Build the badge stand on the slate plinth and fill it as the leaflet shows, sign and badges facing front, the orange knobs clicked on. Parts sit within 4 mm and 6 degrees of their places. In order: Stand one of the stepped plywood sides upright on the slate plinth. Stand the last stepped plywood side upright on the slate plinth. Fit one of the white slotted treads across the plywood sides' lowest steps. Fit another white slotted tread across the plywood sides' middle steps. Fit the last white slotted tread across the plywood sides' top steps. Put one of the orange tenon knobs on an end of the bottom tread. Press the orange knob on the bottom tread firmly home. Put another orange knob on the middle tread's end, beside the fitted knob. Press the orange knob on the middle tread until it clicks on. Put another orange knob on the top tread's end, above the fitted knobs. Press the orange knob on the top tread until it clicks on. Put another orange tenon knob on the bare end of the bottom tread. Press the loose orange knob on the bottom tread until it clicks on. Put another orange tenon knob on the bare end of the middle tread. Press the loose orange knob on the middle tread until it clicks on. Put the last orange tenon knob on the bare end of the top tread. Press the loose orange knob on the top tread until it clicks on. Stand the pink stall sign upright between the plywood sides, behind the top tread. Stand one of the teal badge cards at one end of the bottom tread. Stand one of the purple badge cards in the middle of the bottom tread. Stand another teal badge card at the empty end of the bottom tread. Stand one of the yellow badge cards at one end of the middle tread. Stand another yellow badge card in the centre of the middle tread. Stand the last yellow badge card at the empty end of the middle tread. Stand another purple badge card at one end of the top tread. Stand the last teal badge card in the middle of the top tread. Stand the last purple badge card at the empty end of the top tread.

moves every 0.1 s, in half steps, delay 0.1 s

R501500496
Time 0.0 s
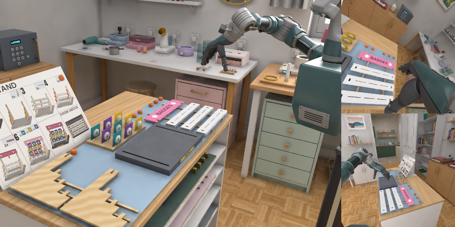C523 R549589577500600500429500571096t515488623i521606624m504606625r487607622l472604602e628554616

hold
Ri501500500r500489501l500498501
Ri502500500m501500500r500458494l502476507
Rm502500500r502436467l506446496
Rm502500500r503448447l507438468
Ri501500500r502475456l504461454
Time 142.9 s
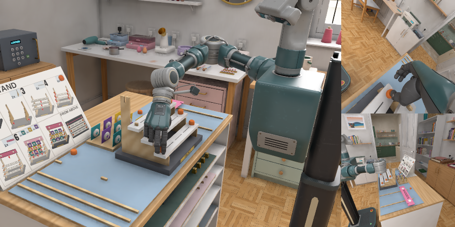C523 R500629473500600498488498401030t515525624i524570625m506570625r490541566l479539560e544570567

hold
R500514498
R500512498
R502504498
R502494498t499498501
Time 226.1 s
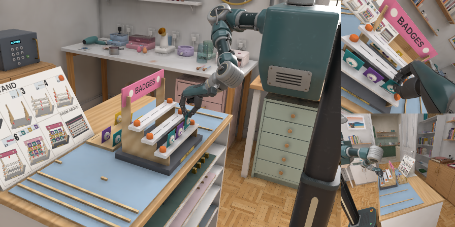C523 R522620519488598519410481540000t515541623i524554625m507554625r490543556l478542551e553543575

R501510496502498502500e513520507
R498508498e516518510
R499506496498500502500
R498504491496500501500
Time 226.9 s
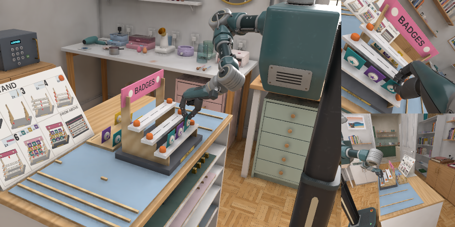C523 R522621519487597518410480540000t515541623i524554625m507554625r490543556l478542551e555546576

hold
hold
Rt501510497m499492496
hold
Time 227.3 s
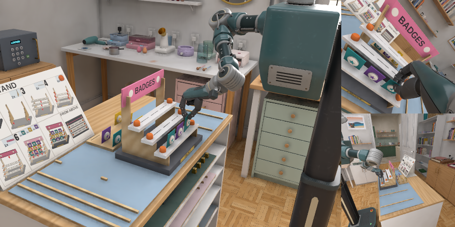C523 R522621519487597518410480540000t515541623i524554625m507554625r490543556l478542551e555546576

hold
hold
hold
hold
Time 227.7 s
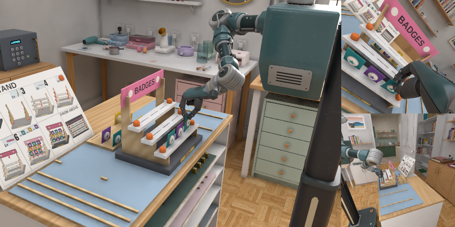C523 R522621519487597518410480540000t515541624i524553625m507553625r490543556l478542551e555546576

hold
R501496496
R501492496
R500488498
R500486498502502502500
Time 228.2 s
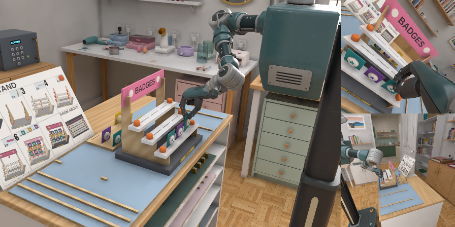C523 R522620519487597518410481540000t515541624i524554625m507553625r490543556l478542551e555546576

R499490496
R499496496502502502500
R499498496
hold
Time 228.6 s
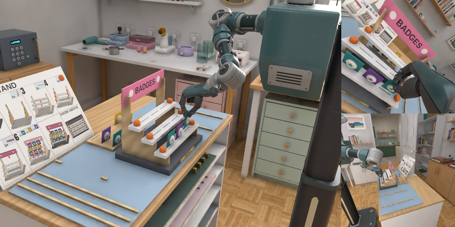C523 R521619519486597519411479541000t515541624i524554625m507553625r490543556l478542551e555546575

hold
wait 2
R502502498500500498500
R504506499498498498500
R504508499497498497500
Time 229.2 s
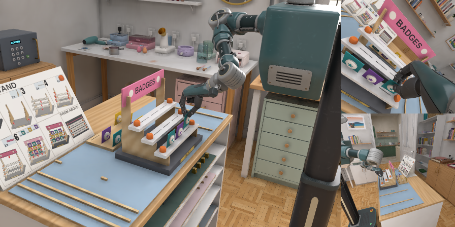C523 R522619519486597519411480541000t515541624i524554625m507553625r490543556l478542551e555546576

R502510498
R498510500
R499508496
R500506492498500502500
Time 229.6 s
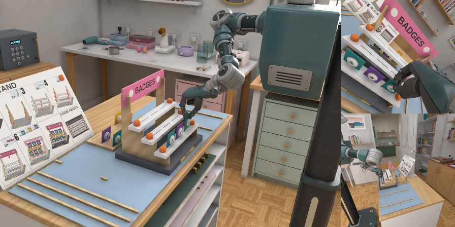C523 R522621519487598517410481540000t515541624i524554625m507553625r490543556l478542551e556547576

R499504494495500503500
R500504498493500503500
R504504501491500504500e533508518
R506504501490500506500e542512524
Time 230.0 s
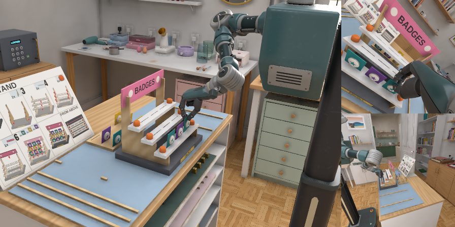C523 R521622518485598513411481541000t515541624i524554625m507553625r490543556l478542551e559548578

R503504503491500504500e543514520
R503506505493500503500
R501506504494500501500e535506516
R500504502e530508513
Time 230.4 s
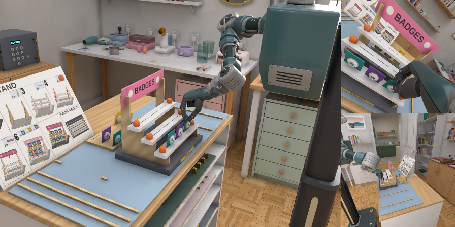C523 R522624519483598507411481542000t515541624i524554625m507553625r490543556l478542551e567551581

R500502500498500498500e519508506
hold
hold
hold
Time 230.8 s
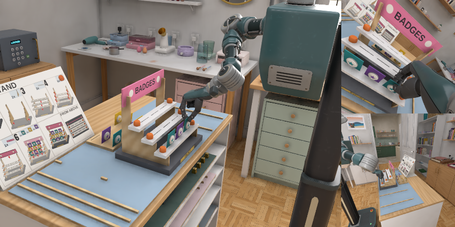C523 R522624520484599506411483542000t515541624i524554625m507553625r490543556l478542551e569552582

Rt501505498i499497499m499496498
Rt500501500i500499500m500499500
Rt500499500i500501500m500501500
Rt500498500i500502500m500502500
Rt500498500i500503500m500502500
Rt500497500i500503500m500503500
Rt500495500i500504500m500506500r500498504l500498503
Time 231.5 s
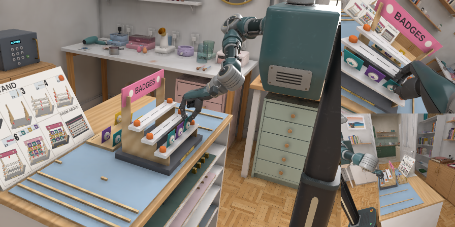C523 R522624520484599506411483542003t515538624i524556625m507556626r490543556l478542551e569552582

Ri500504500l500499503
Rm499503500r500498507l501498506
Rt500498500l500500504
R503494497l500500503
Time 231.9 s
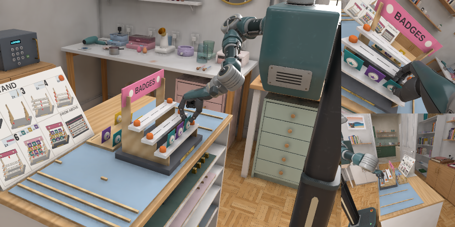C523 R522624520484599506411483542012t515534624i524561625m506561626r490541561l478540555e569552582

R505484497r500500502l500500502
R503472497r500500502
R499462496r500500502
R487452501498500498500t500498501i500501500m500501500r500500502l500500501
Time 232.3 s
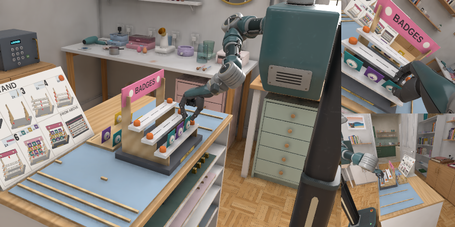C523 R522620520484599506411483542013t515533624i524561625m506561626r490541564l478540558e569549583

R469444509497500493500e506444510
R453432516498502491500t500499500e504428511
R442420520498502491500l501499501e505424507
R442412521496500489500
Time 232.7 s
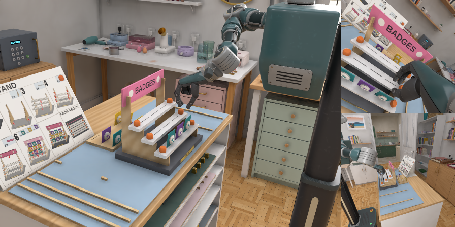C523 R515607522489599504411488543015t515531625i524562625m506562626r490541566l478540559e570536584

R446408522496500491500
R449408525496502491500e518436502
R447412527496502491500e511442496
R442426530494500490500e509454496
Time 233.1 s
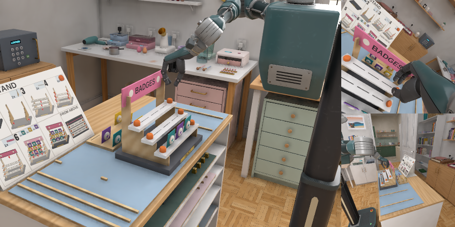C523 R503587528497600501410496544015t515532624i524562625m506562626r490541566l479539560e573521584

R437448535494500490500
R429474539496500491500
R420498543496500489500
R416522544494502488500
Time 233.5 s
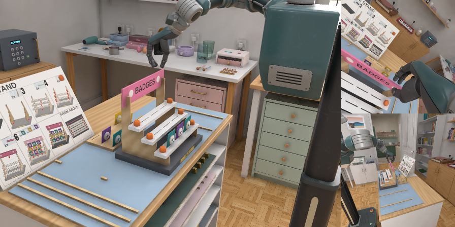C523 R488578537504600497410505544015t515532624i524562625m506562626r490540566l479539560e569518582

R418542543496502491500e451522481
R426560538496500491500e448528478
R432572536496500491500
R439580533496502491500
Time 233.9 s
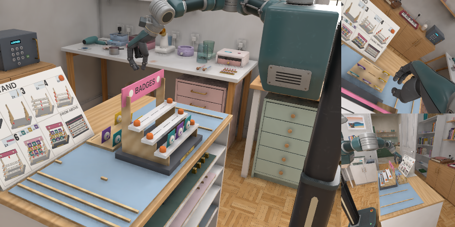C523 R471588546513599493411515544015t515532624i524562625m506562626r490541566l479539560e558524578

R444586530497502493500
R447588527497500493500
R448590529498500491500
R451590528498502491500e446560451
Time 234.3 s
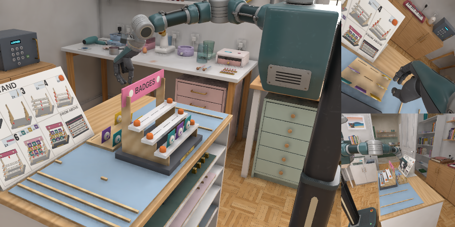C523 R458606553520597490413523544015t515532624i524562625m506562626r490541566l479539560e547536570

R453590524497502493500e444558442
R465584517499500496500
R486574507500500498500
R502558498500500498500
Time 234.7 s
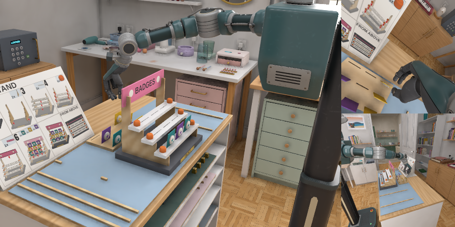C523 R449624558525596487414528543015t515532624i524562625m506562626r490541566l479539560e538548560

R507538495
R505522495
hold
hold
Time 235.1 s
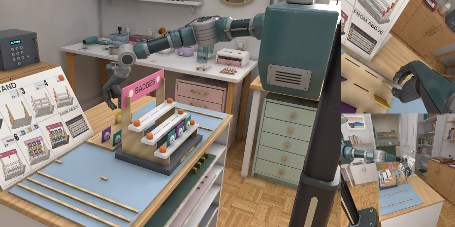C523 R450632558526596487415529543015t515532624i524562625m506562626r490541566l479539560e538551559

hold
R505504495
R507512495
R510522494
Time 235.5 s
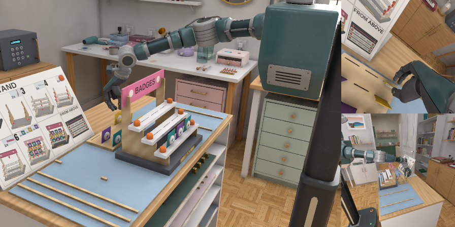C523 R450633557526596487415529543015t515532624i524562625m506562626r490541566l479539560e538552559

R510526494
R508524494
R505516495
hold
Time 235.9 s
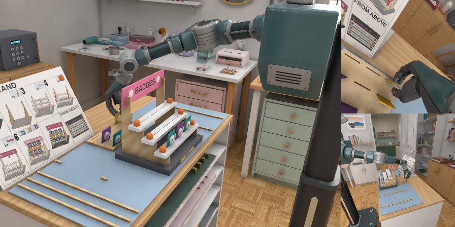C523 R451638557526596487415529543015t515532624i524562625m506562626r490541566l479539560e538555558

R503500497
Rt500502500i500497500m500496500
Rt500504500i500495500m500494500
Rt500504500i500495500
Rt500504500i499494500m500494499
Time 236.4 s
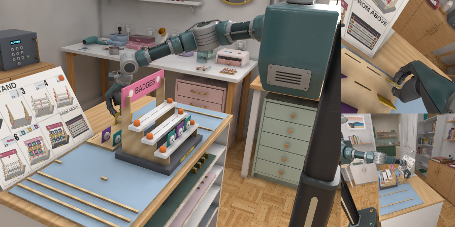C523 R451639557526596487415529543009t515534624i524558626m506558626r490541566l479539560e538555558

Rt500504500i499494500m500494499
Rt500504500i500494499m500499499
Rt500504500i500499499
Rt500502499i499497499m500497499
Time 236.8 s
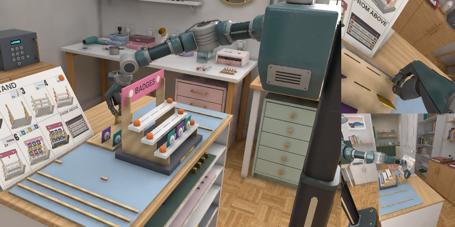C523 R451639557526596487415529543002t515538625i524554626m506555626r490541566l479539560e538555558

Rt500507497i498494498m500494498r500500498l500500499
Rt501511496i498490497m499491497r500500497l500500497
Rt501513495m499492496l501500497
Rr500500497
Rr500500497l501501498
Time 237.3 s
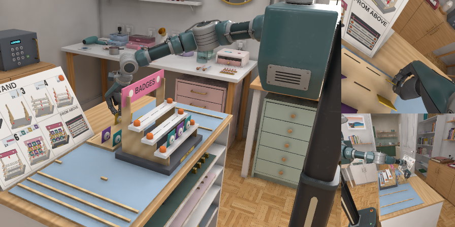C523 R451639557526596487415529544000t515539624i524553626m506553625r490540563l479539557e538555558

Rl500500498
Rr500500497l500500498
R503496497l500500498
R503488497r500500497l500501498
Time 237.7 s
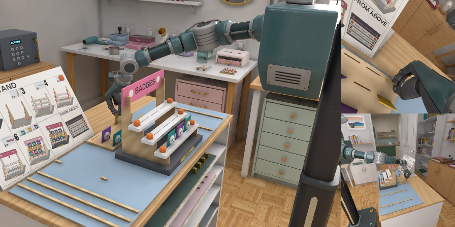C523 R451639557525596487415528544000t515539624i524553626m506554625r490540560l479539554e538555558

R501474496
R501452496
R501434494r499501498l500501498e505460515
R508416483502500502500e511444525
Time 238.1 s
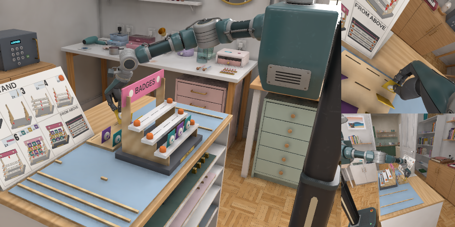C523 R451631557525596487415529544000t515540623i524552626m506553625r491540558l479540553e539549561

R519404472503500505500e519436533
R528400459505500507500t502511496i498492497r500502499l500501499
R534404450505500507500
R533406446505500507500
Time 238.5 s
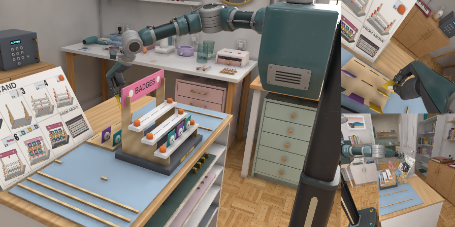C523 R455611550521597490413523544000t515540623i524552626m506553625r490542556l478542551e545535569

R533406446505498507500
R533408446506498508500e520442511
R535408446506500508500
R538410443505500505500
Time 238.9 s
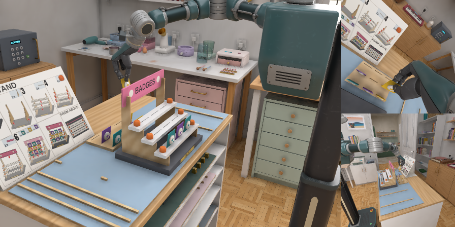C523 R462591540514599494412515545000t515540623i524552626m506553625r490543556l478542551e550523572

R540412442505500505500
R543418440506500508500
R545424437506498508500e510450492
R548442433506498508500e505456489
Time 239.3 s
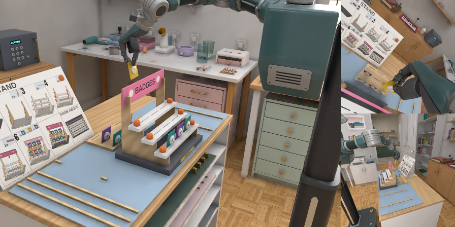C523 R471573528508600499411508545000t515540623i524552626m506553625r490543556l478542551e553512571

R550466434506498508500e497468485
R548496435506500508500
R545524437509500506500
R543554438511500507500
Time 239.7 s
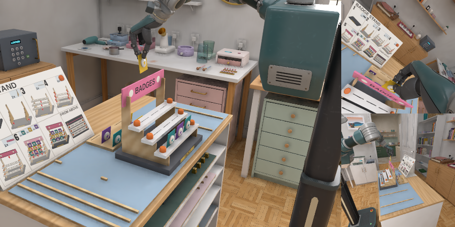C523 R482568514502600504411500545000t515540623i524552626m506553625r490543556l478542551e550507568

R543574438511498507500i497491496m500494497
R541586438511498507500e445532461
R536590441510500509500e439540451
R533592446508500508500e441548445
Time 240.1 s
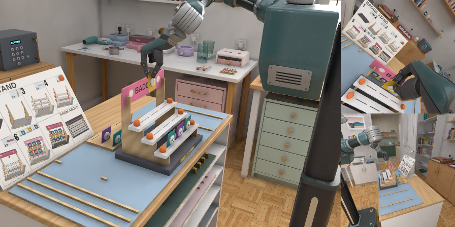C523 R490584502496599512411491544000t515540623i524552625m506553625r490543556l478542551e539514559

R527594455509500506500e446556449
R519588470507500504500e458556458
R510574482503500503500
R506552491
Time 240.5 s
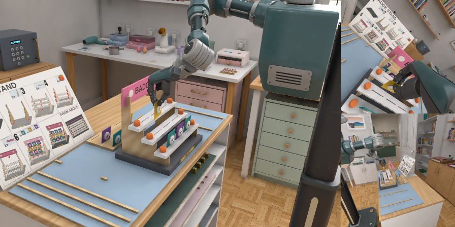C523 R495604494492598518411485543000t515540623i524552625m507553625r490543556l478542551e529526549

R503532497
R502514498
hold
hold
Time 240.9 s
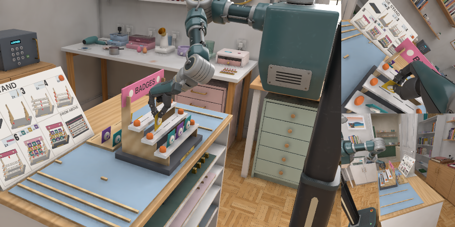C523 R495610494491598518411484543000t515540623i524552625m507553625r490543556l478542551e529529548

hold
R500500498
R500504498502502502500
R502506498502504502500
R503508497502506502500
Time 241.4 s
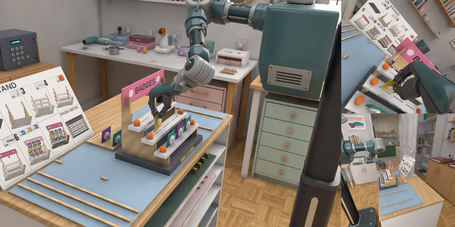C523 R495611494491598518412483544000t515540623i524552625m507553625r490543556l478542551e528530548

R502510498502506502500
R502510498502504502500
R500510498
R498508498
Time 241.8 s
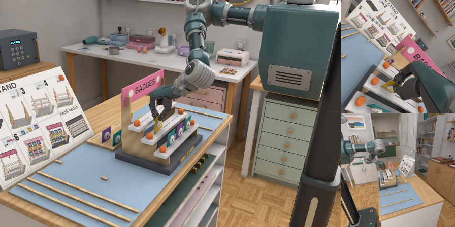C523 R495613494490598519414482547000t515540623i524552625m507553625r490543556l478542551e527533547

R499506494498500502500
R500504492495500503500
R501504496493500503500e505502507
R502504498491500504500e505500515
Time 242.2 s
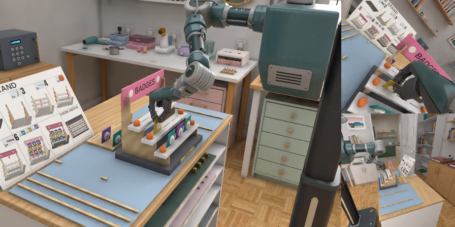C523 R495614493488598516414482548000t515540623i524552625m507553625r490543556l478542551e528534547

R503504503491500504500
R505504505491500504500
R503504505491500502500e520528529
R503506505494500501500
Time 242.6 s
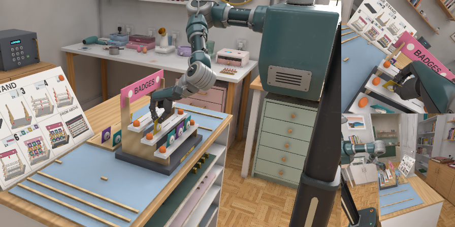C523 R495615494486599509414483549000t515540623i524552625m507553625r490543556l478542551e531536552

R501506504496500499500e513520515
hold
hold
hold
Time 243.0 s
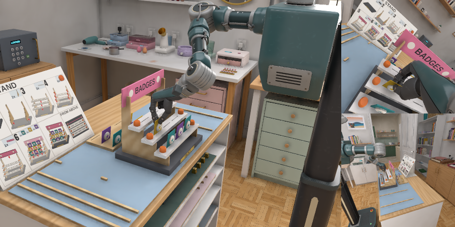C523 R495616495486599508414484549000t515540623i524552625m507553625r490543556l478542551e532539554

R502500498
hold
hold
hold
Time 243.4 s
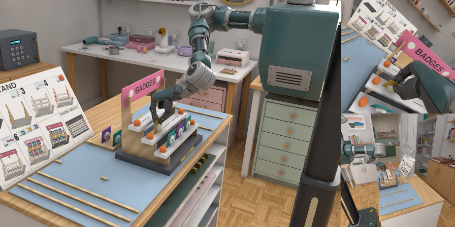C523 R496616495486599507414484549000t515540624i524552626m506554625r490543556l478542551e532539554

Rt502508498i498494498m499495498
Rt501503499i499498499m500498499
Rt500499500i500501500m500501500
Rt500499500i500501500m500501500
Rt500498500i500502500m500502500
Rt500498500i500502500m500502500
Rt500495500i500504500m500504500
hold
Rt500497500i500505500m500504500r500500503l500498503
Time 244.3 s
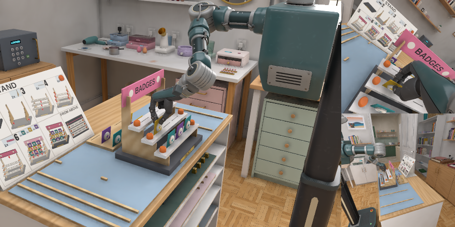C523 R496616495486599507414484549006t515536624i524556626m506557625r490543556l478542551e532539554

Rr500499504
R501498496t500500501r500498507l501498506
R503490497t500499501l500500504
R505478495r500500504l501500502
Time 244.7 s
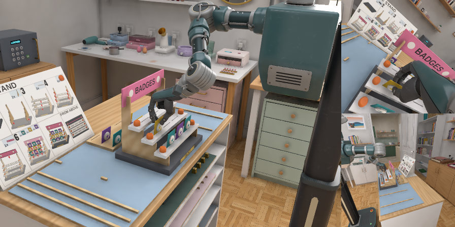C523 R496616495486599507414485549012t515534624i524560626m507560625r490541561l478540555e532538554

R505458495r500500502l500500502
R504440499498500498500t500498500i500502500m500502500r500500502
R499424512495500493500e525442533
R489412528494500488500r500500502l500500502e538430540
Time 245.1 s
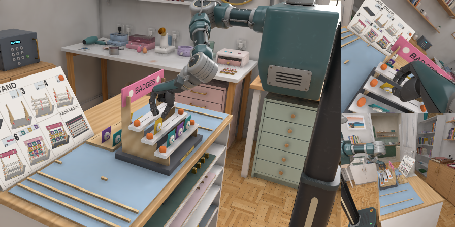C523 R497605495488599506414486549014t515532624i524561626m507561625r490541565l478540558e535530558

R476410540493500486500r500499501e550434549
R468414548493498486500l501500501e557442548
R459420554491498486500l501499501
R454430559491498484500
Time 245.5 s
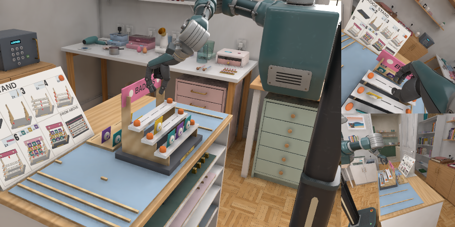C523 R491587505498600501413497549016t515531624i524562626m507562625r490540566l479540559e547518568

R449450562493498484500
R444472563493498486500
R442500565491500484500
R439522568491500484500e501520506
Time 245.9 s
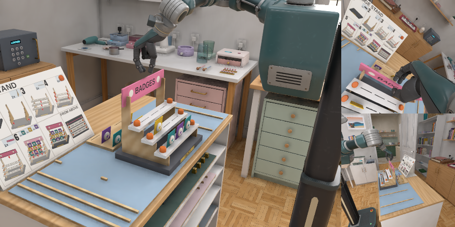C523 R480578519510599495413511548016t515531624i524562626m507562625r490540566l479539560e552517572

R442542567493498486500
R449558562493498486500
R458574558493498484500
R465582554493498486500
